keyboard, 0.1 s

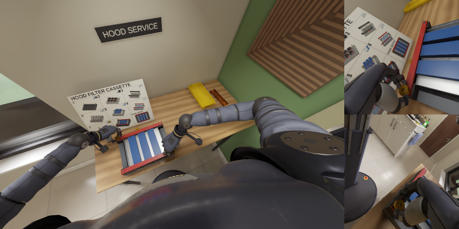R -1 661 172, 1 100 -1, -75 0 -66, 20, tips 15 29 124, 24 64 125, 6 66 126, -10 41 59, -22 41 54. L -334 662 246, -1 100 0, -41 -1 -91, 21, tips 15 -28 123, 24 -65 126, 6 -63 126, -10 -41 59, -22 -41 54. Base. Head -18 58. Camera 747, 0 85 53, 100 0 0

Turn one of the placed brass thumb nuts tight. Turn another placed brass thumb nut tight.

R> e8 x15 thumb -1 -2 1 L> a1 e8 x15 B 0 0 -0.1
